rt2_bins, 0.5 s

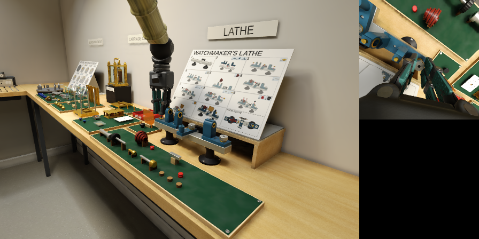R 852 52 110, 0 0 -100, -21 98 0, 20. Base. Camera 312 -523 305, 72 63 -29, 67 -74 3

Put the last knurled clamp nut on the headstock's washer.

0 128 128 125 128 128 128 255 128 128 128
